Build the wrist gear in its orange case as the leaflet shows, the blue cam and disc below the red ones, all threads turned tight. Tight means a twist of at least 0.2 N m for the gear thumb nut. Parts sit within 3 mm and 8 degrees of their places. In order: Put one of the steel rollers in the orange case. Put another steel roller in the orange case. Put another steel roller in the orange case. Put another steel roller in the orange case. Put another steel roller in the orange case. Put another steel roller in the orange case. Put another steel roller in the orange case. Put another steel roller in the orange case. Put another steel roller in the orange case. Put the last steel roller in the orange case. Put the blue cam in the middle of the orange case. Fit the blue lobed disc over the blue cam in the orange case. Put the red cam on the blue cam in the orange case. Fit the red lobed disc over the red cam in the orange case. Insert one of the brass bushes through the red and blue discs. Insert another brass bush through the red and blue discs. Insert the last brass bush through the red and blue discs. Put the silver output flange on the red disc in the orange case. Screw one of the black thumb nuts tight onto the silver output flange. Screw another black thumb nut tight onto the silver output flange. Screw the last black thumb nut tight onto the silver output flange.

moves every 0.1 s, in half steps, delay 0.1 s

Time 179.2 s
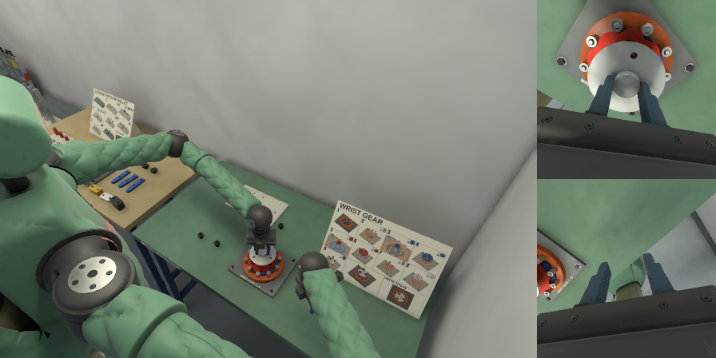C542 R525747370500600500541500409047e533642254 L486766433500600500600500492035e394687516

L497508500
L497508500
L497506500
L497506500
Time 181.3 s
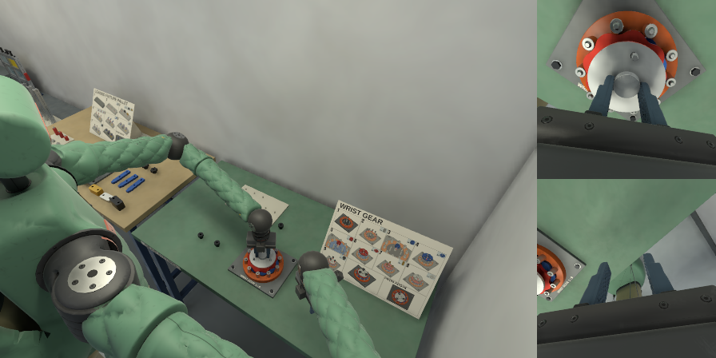C542 R525747371500600500541500409047e533642254 L486771434500600500600500493035e393689516

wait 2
L496500499500500500510
L496494499500500500508
L497478500
L501462508
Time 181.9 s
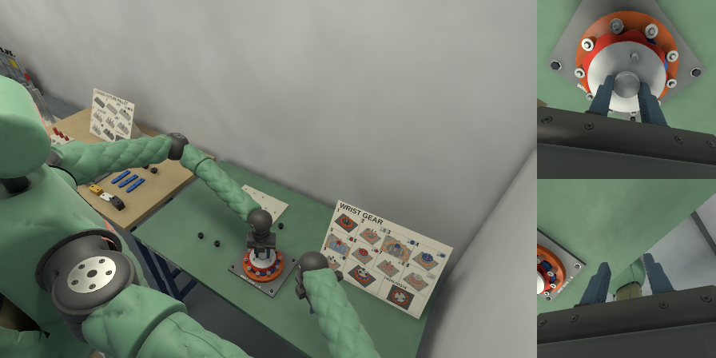C542 R525747371500600500541500409047e533642254 L486771434500600500600500493038e393689515

L512462540500498500500
L525472572500496500497
L534486594
L536498598500496500500
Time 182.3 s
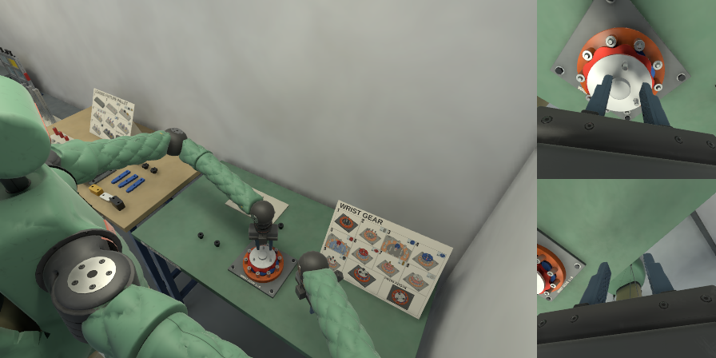C542 R525747370500600500541500409047e533642254 L489764441500600500600500494040e392685519

L538504602501494498500
L537504599501494498500
L536504598500496500500
L536508598500496500500
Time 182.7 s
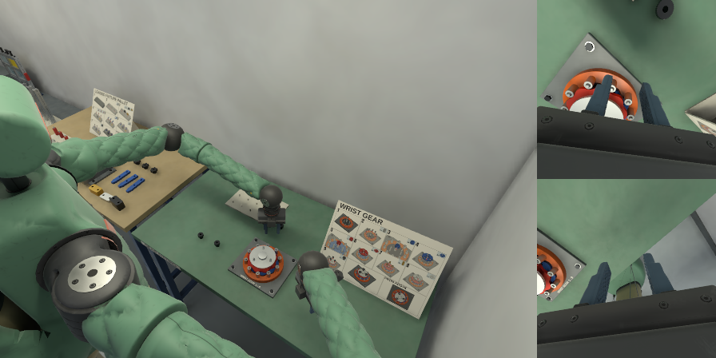C542 R525747371500600500541500409047e533642254 L497765462500600500600500497040e389681522

L534520594501496498500
L529528580501496498500
L517534551
L506534522
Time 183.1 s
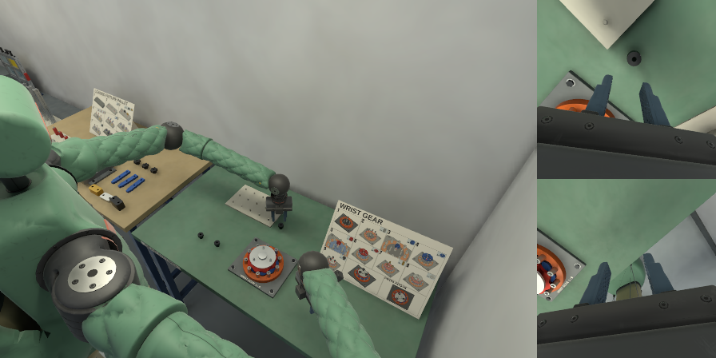C542 R525747371500600500541500409047e533642254 L505770481500600500600500500040e389681522

L498520503
L497504500
hold
hold
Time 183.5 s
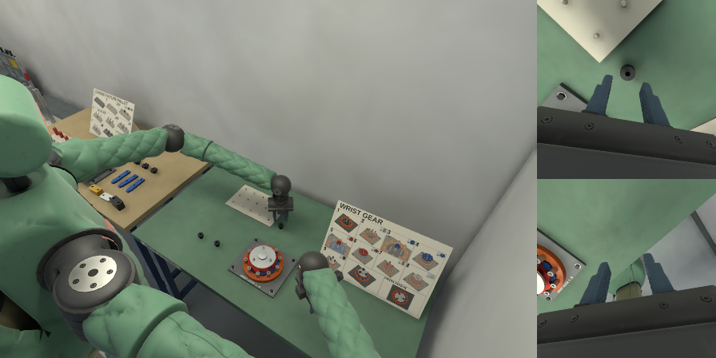C542 R525747371500600500541500409047e532642254 L506774484500600500600500501040e389683521

L499532502
L500564503498498499500
L499560502
L497530500
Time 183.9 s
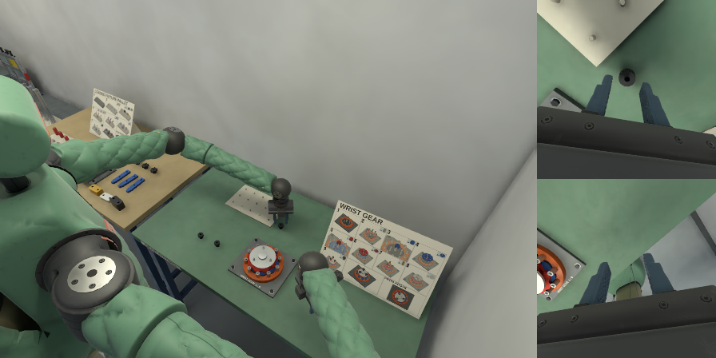C542 R525747371500600500541500409047e533642254 L506781485500600500600500501040e390686519

L497510500
hold
hold
L496496499500500500460
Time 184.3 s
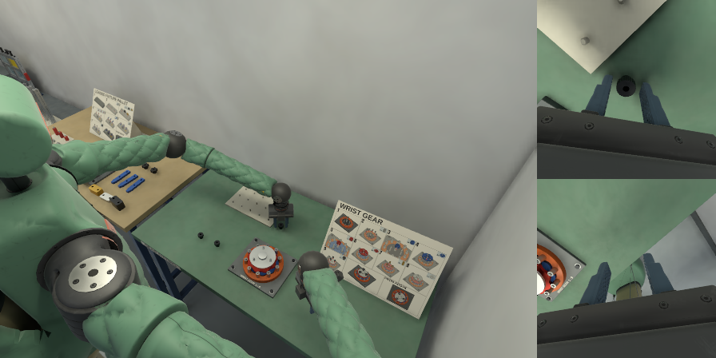C542 R525747371500600500541500409047e533642254 L506786485500600500600500501040e390688518

hold
hold
hold
hold
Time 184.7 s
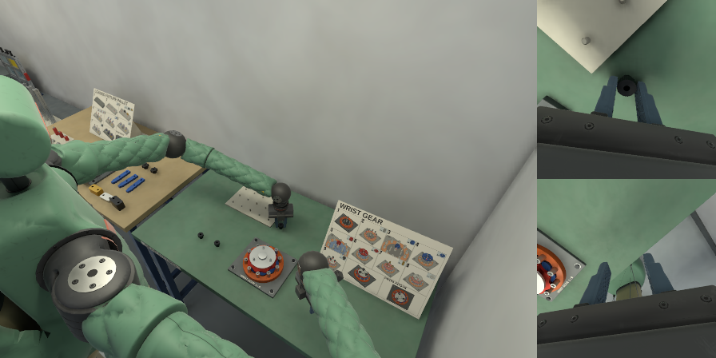C542 R525747371500600500541500409047e533642254 L506786485500600500600500501025e390688518

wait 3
L497476500
L497456500500496500500
L497440500500478500500
L497438498500454500500
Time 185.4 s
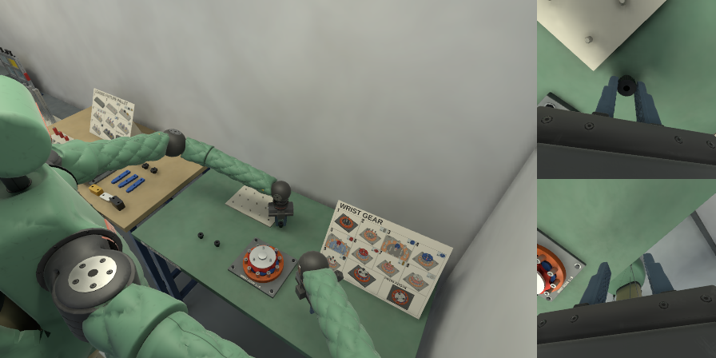C542 R525747371500600500541500409047e533642254 L506782485500600500600500502025e390687519

L497436498500434500500
L496440492500424500500
L493450480500420500500
L490460467500418500500
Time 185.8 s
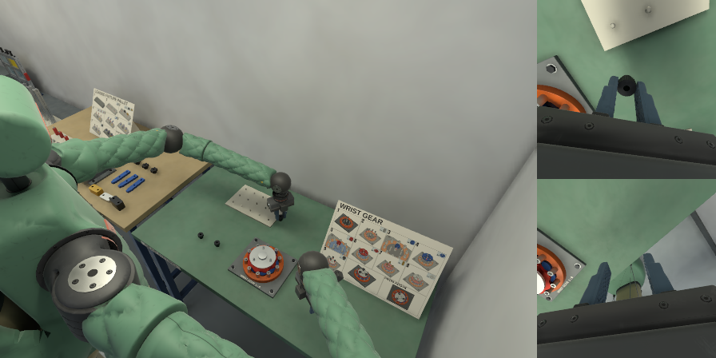C542 R525747371500600500541500409047e533642254 L506769484500600500590500544025e388684521

L489468456500416500500
L488476450500416500500
L486480446500418500500
L484486445500418500500
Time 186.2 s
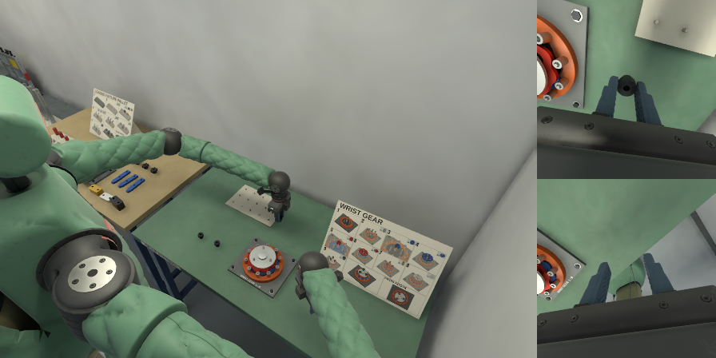C542 R525747371500600500541500409047e533642254 L504763476500600500549500587025e387687520

L487488447500418500500
L485490443500416500500
L486490446500418500500
L484490445500418500500
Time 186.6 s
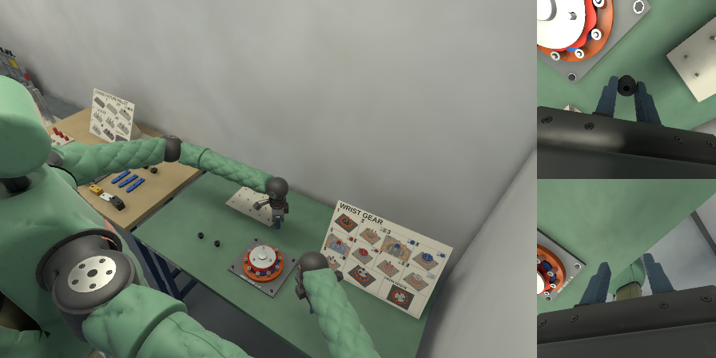C542 R525747371500600500541500409047e533642254 L502761464500600500491500600025e386694517

L486490446500418500500
L485490443500416500500
L486488446500418500500
L485490443500416500500
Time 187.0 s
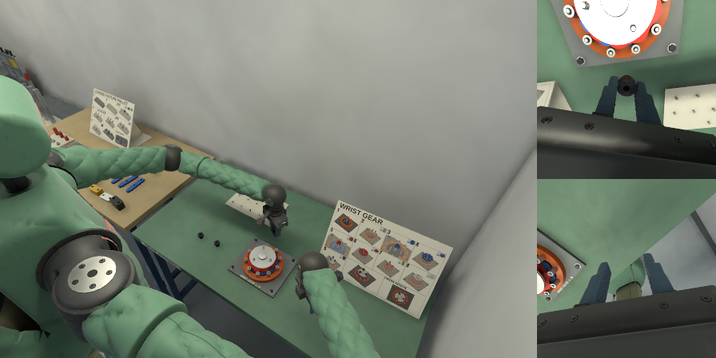C542 R525747371500600500541500409047e533642254 L499759453500600500437500578025e386703511

L484490445502416501500
L485490443502416501500
L487492445500418500500e509558446
L486496446501418498500e507552448
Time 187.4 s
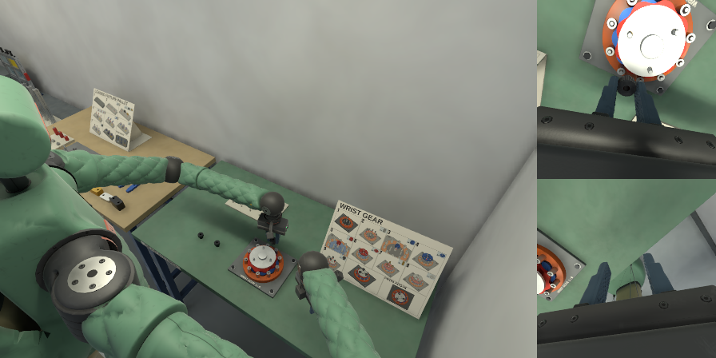C542 R525747371500600500541500409047e533642254 L497757441500600500404500527025e387713503

L485502448501418498500e514526465
L487510452500424500500e513522467
L492520468500450500500e508526470
L493528482500478500500e503522477
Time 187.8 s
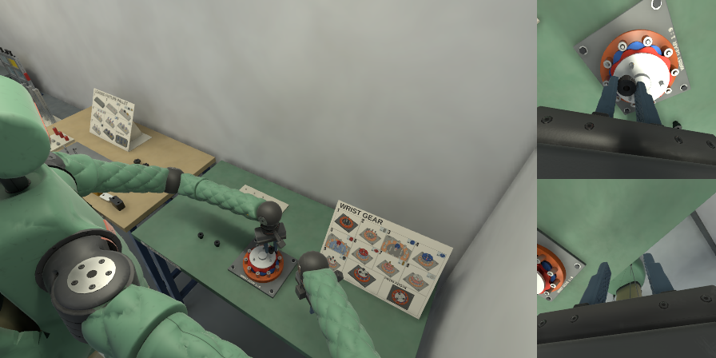C542 R525747370500600500541500409047e533642255 L494758430500600500404500470025e387721495

L495518496
hold
hold
L497498500500498500500
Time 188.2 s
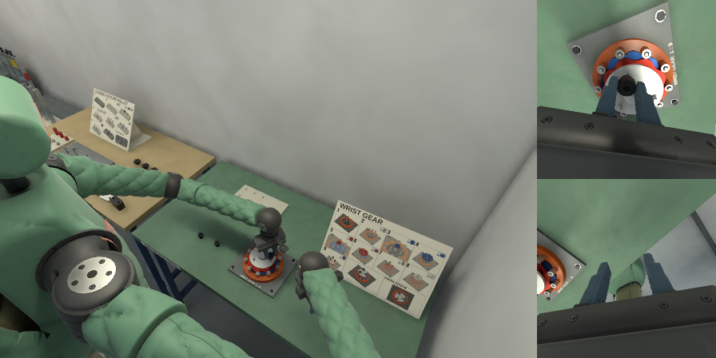C542 R525747371500600500541500409047e533642255 L494763428500600500408500461025e387724493

hold
hold
hold
L497500500
L496506502
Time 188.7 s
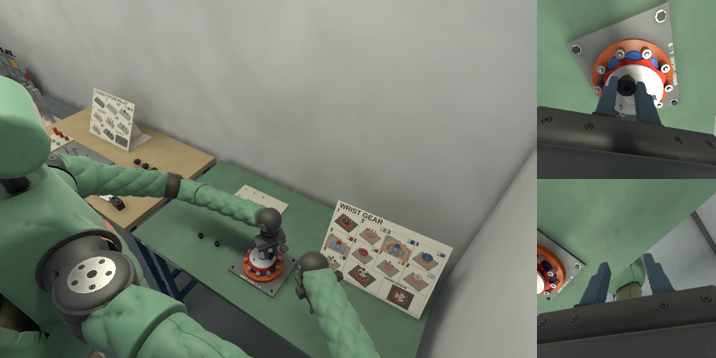C542 R525747371500600500541500409047e533642255 L494763428500600500408500460025e387724493

L496508502
L496510502
L497508500
L497510500
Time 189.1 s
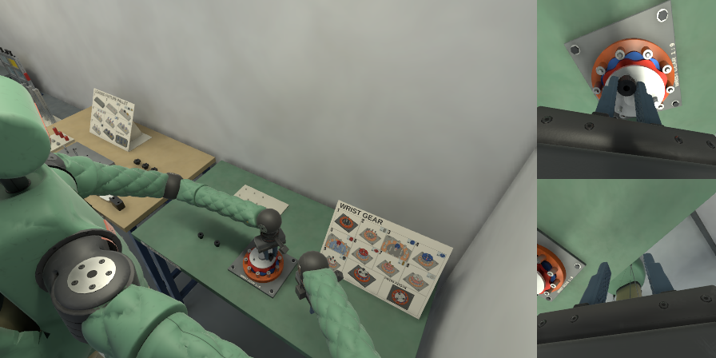C542 R525747371500600500541500409047e533642255 L494765429500600500408500460025e386725492

L497508500
L497508500
hold
hold
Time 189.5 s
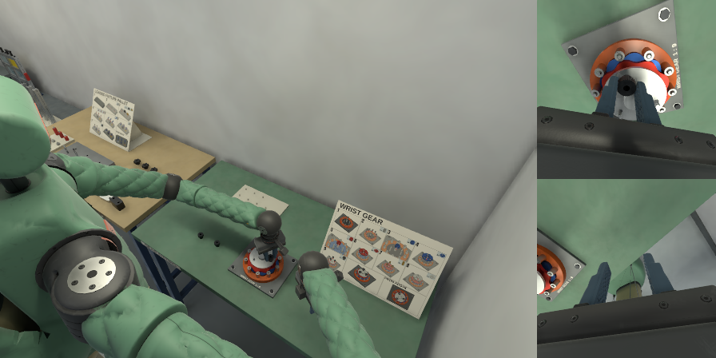C542 R525747371500600500541500409047e533642255 L494767429500600500408500460025e386726492

L497500500498546499500
L497500500498592499500
L497498500500612500500
L497498500503616500500
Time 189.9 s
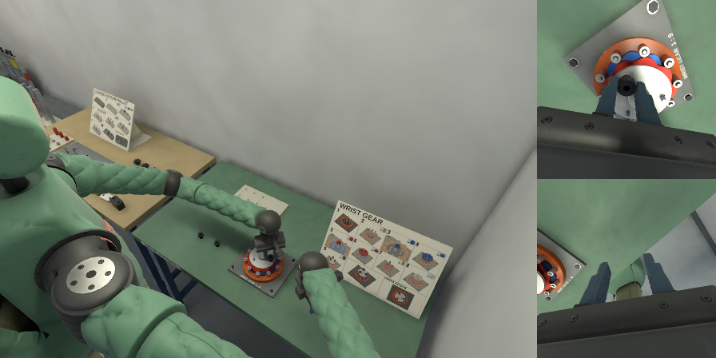C542 R525747371500600500541500409047e533642255 L494767429500600499400500490025e387721496

L497498500503616500500
L497498500500616500500
L497498500500614500500
L497498500500616500500
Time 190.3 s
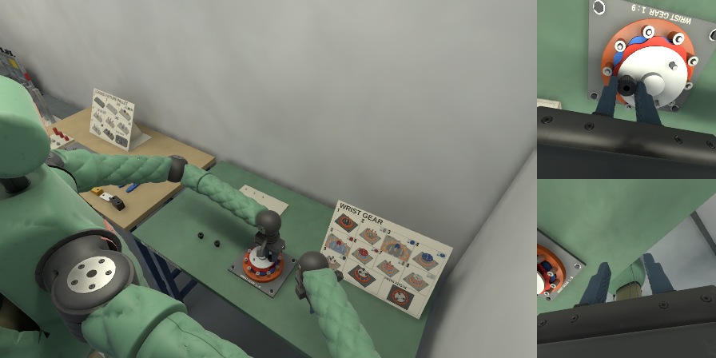C542 R525747371500600500541500409047e533642255 L494767429500600500426500567025e392708504

L497498500501618498500
L497498500501614498500
L497498500500614500500
L497498500502614501500
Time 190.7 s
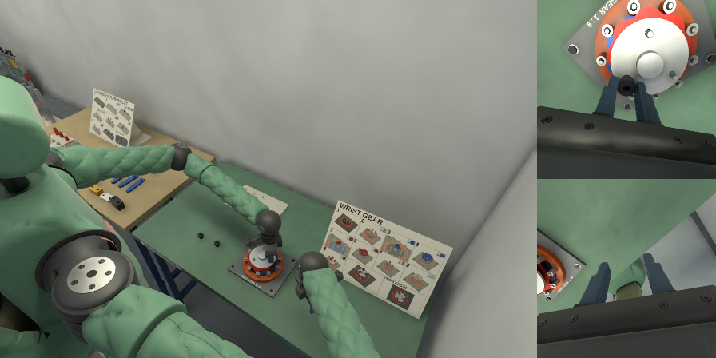C542 R525747371500600500541500409047e533642255 L494767428500600500500500600025e397697509

L497498500501616498500
L497498500501616498500
L497498500501618498500
L497498500500616500500
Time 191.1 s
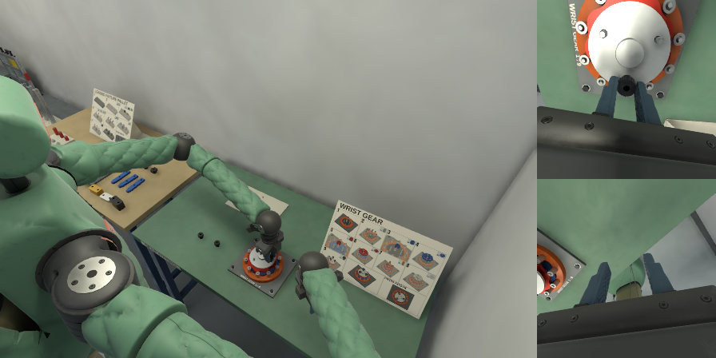C542 R525747371500600500541500409047e533642255 L494767428500600500574500568025e402686512

L497498500502614501500
L497498500503616500500
L497498500501614498500
L497498500500616500500
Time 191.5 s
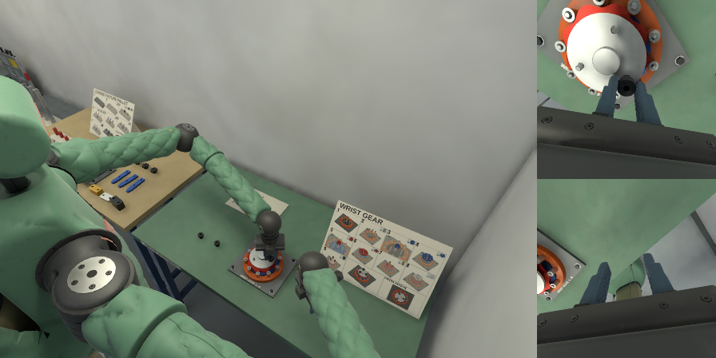C542 R525747371500600500541500409047e533642255 L494767428500600500600500491025e407676513

L497498500500614500500
L497498500500614500500
L497498500500616500500
L496498502500616500500
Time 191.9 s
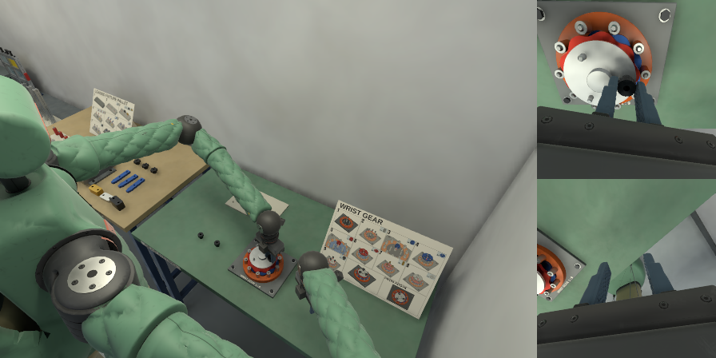C542 R525747371500600500541500409047e533642255 L494767428500600500560500420025e411667513

L496498502501616498500
L498498503501608498510
L499498502502576501500
L497498500502538501500
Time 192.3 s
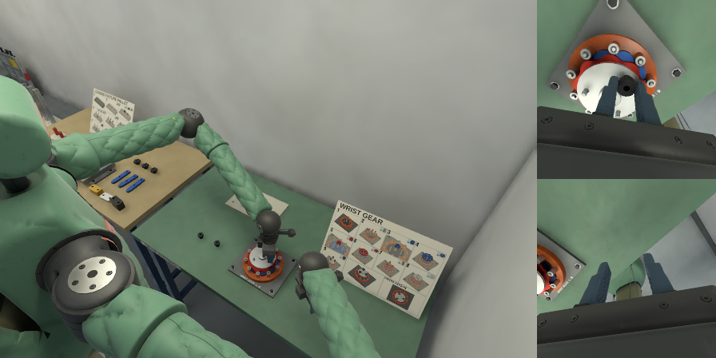C542 R525747370500600500541500409047e533642255 L494767428501600499483499401025e415659512

hold
L497498500
hold
hold
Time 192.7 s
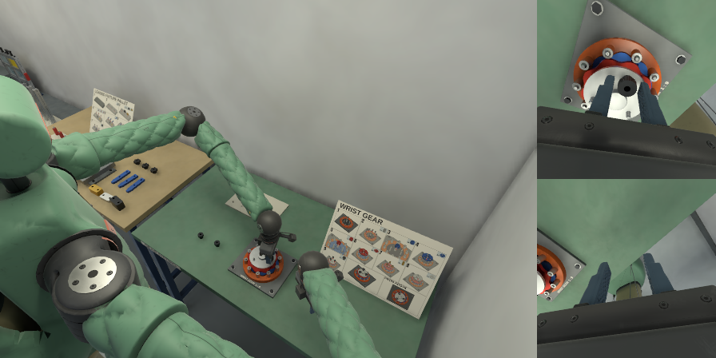C542 R525747371500600500541500409047e533642255 L494767429500600500467500406035e416658512

hold
hold
L496498499500454500500e501514496
L497498500501408498500
L497498500501388498500
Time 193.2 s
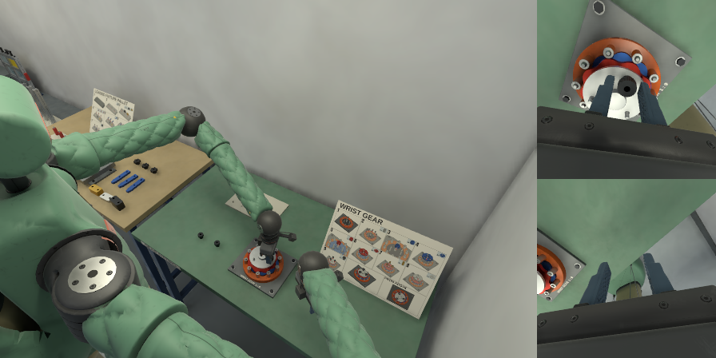C542 R525747370500600500541500409047e533642254 L494767428500600500478500402035e416658512

L497496500498386499500
L497496500498384499500
L497498500500384500500
L497498498500388500500
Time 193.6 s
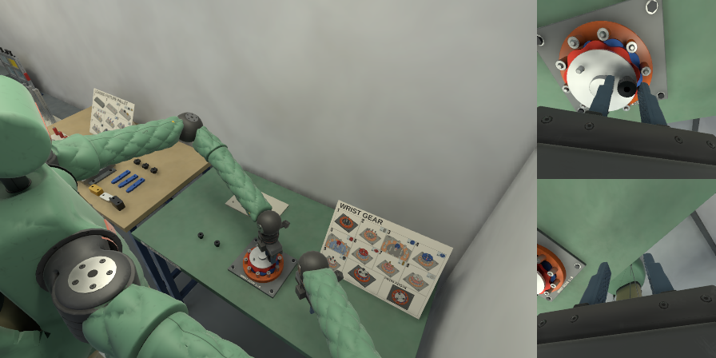C542 R525747371500600500541500409047e533642255 L494767429500600500557500418035e411666513

L498498499501386498500
L497498500501386498500
L497498500500386500500
L496498499500386500500
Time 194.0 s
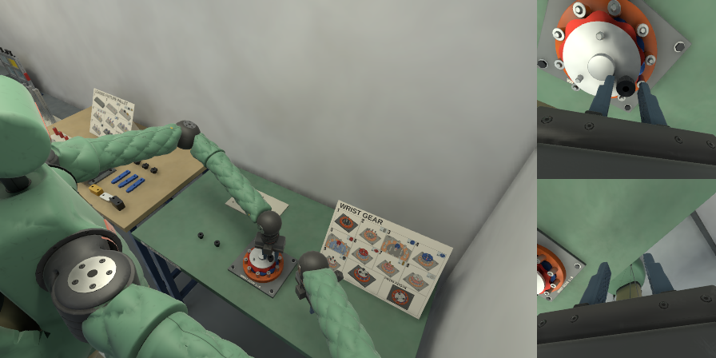C542 R525747371500600500541500409047e533642254 L494767428500600500599500486035e408675513

L496498499501384498500
L497496500501384498500
L498496499501386498500
L498498499500388500500
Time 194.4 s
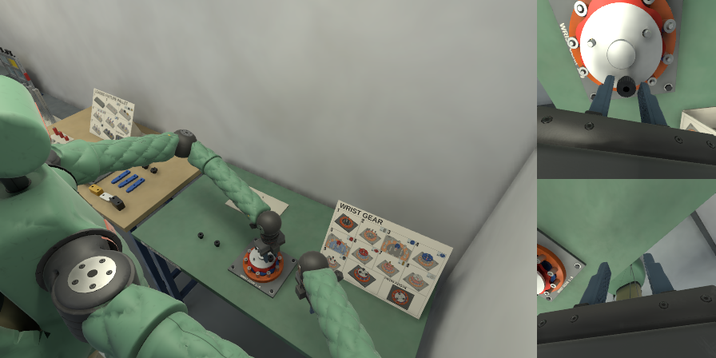C542 R525747371500600500541500409047e533642255 L494767429500600500577500564035e403685512

L496500499500386500500
L497498500501386498500e485548483
L497498500501386498500
L497496500501388498500
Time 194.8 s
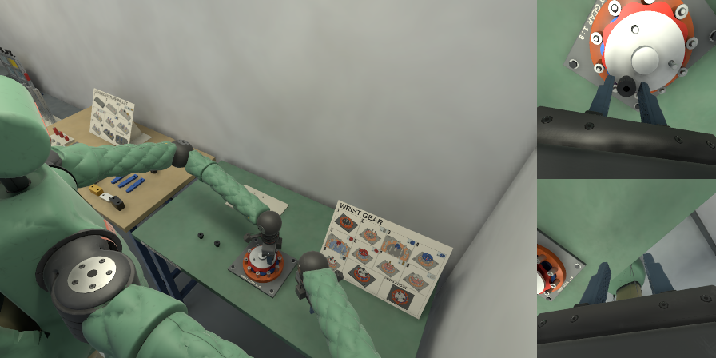C542 R525747371500600500541500409047e533642254 L494767428500600500505500600035e398696509

L497498500500384500500
L498498499500386500500
L497498500501386498500
L496498499501386498500
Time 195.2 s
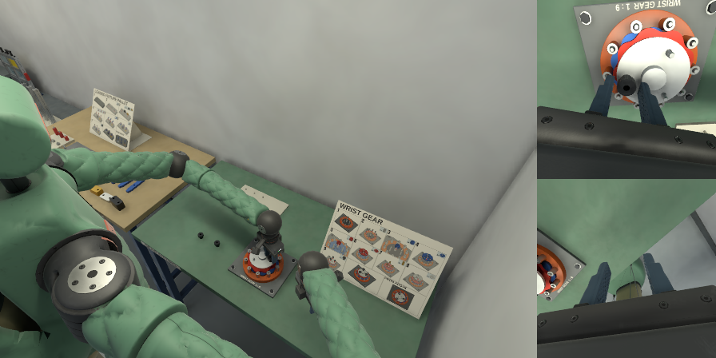C542 R525747371500600500541500409047e533642254 L494767428500600500430500572035e393707504

L496498499500384500500
L498498499500388500500
L498498499501390498466
L498498499501426498500
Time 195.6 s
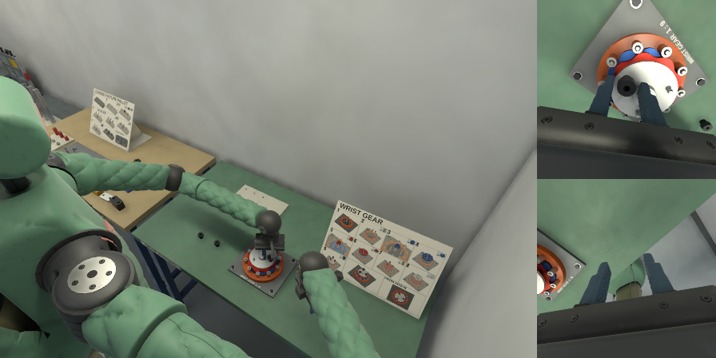C542 R525747371500600500541500409047e533642254 L494767428500600500400500496035e388720497

L497496500500464500500
L497496500500488500500
hold
hold
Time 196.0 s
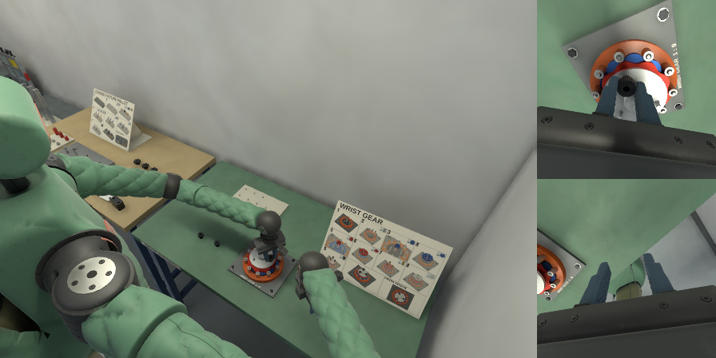C542 R525747371500600500541500409047e533642255 L494767428500600500408500462025e386725493

hold
hold
L497498500500546500500
L497498500500592500500
L497498500500616500500
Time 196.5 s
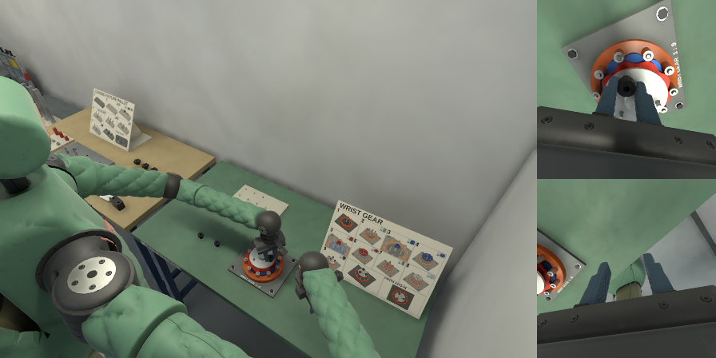C542 R525747371500600500541500409047e533642255 L494767428500600500404500472024e386724494

L497498500503616500500
L497498500503614500500
L497498500501616498500
L497498500500614500500
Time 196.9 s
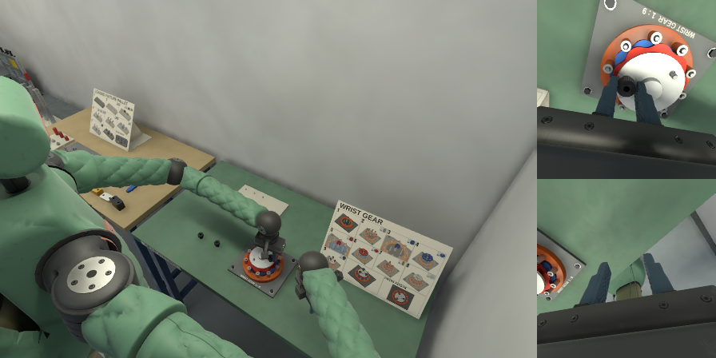C542 R525747371500600500541500409047e533642255 L494767428500600500415500553025e392711502

L497498500500614500500
L497498500500616500500
L497498500501612498500
L497498500501616498500
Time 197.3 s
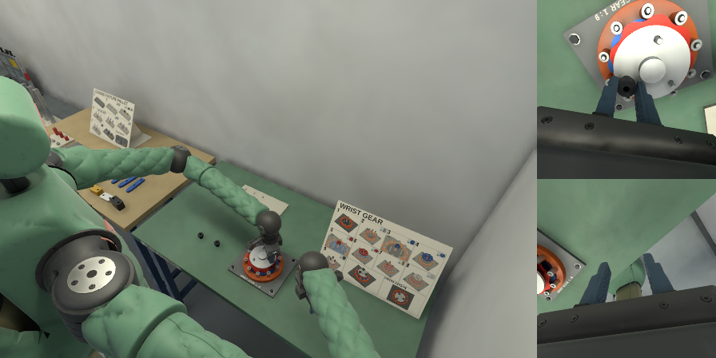C542 R525747371500600500541500409047e533642255 L494767428500600500480500598024e396699508

L497498500500614500500
L497498500500616500500
L497498500500616500500
L497498500500614500500
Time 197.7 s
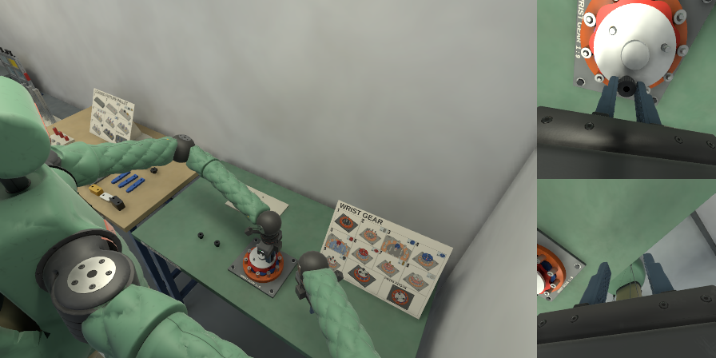C542 R525747371500600500541500409047e533642254 L494768428500600500560500580024e401688511

L497498500501616498500e533448500
L497498500501614498500
L497498500500612500500
L497498500502612501500
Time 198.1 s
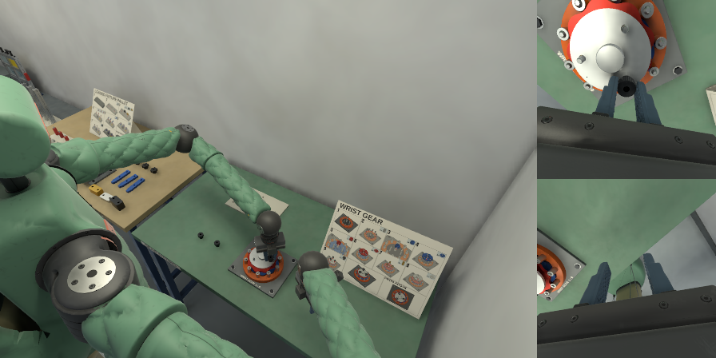C542 R525747371500600500541500409047e533642255 L494768428500600500600500509024e406677513

L497498500501616498500
L497498500500616500500
L497498500500616500500
L497498500500616500500
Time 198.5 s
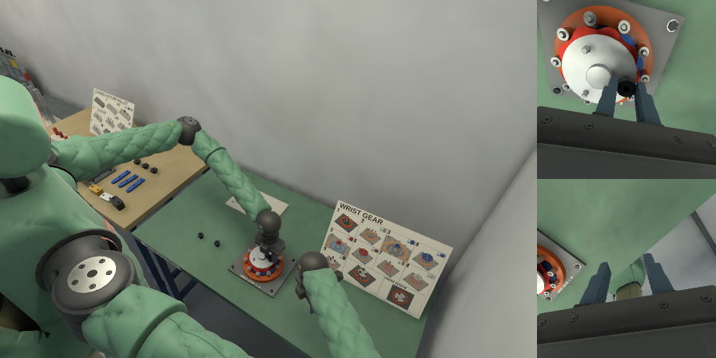C542 R525747371500600500541500409047e533642255 L494768428500600500575500434024e411668513

L497498500503614500500
L497498500501614498500
L497498500500606500510
L496498502502574501500
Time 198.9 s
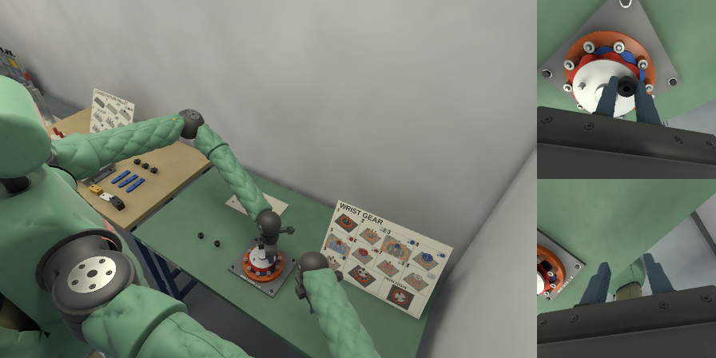C542 R525747371500600500541500409047e533642255 L494768428500600500501500400024e415660512

L496498502500538500500
L497496500500512500500
hold
hold
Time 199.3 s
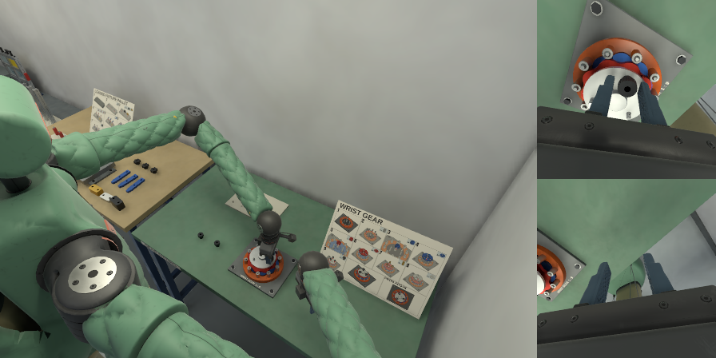C542 R525747371500600500541500409047e533642255 L494768429500600500466500406034e416657512

hold
hold
hold
L497498500501454498500
L497498500501408498500
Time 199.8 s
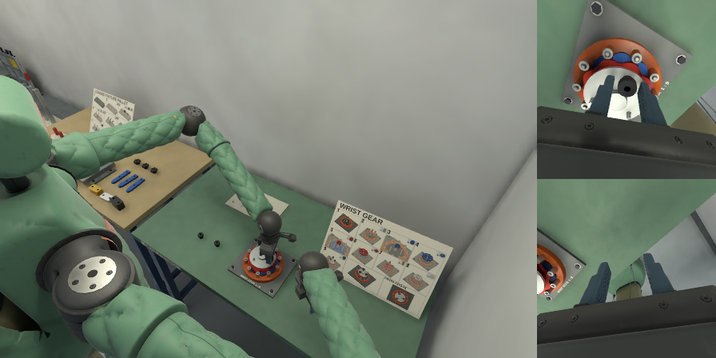C542 R525747371500600500541500409047e533642254 L494768429500600500469500405034e416657512

L496498499500388500500
L497496500498388499500
L497498500500388500500
L497498500501386498500e491538495
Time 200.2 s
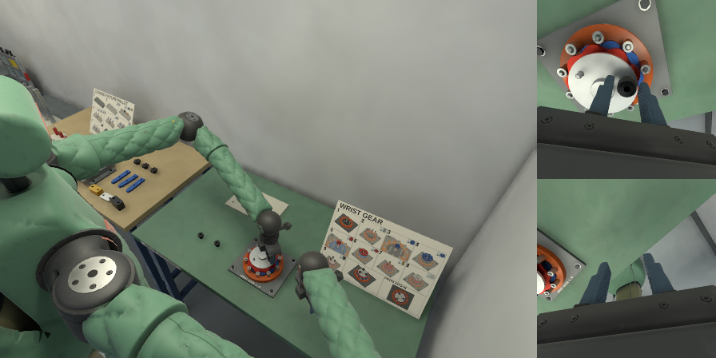C542 R525747371500600500541500409047e533642255 L494768429500600500547500412034e413664513

L497498498501386498500
L498498499501384498500
L496498499498384499500
L497498500498384499500
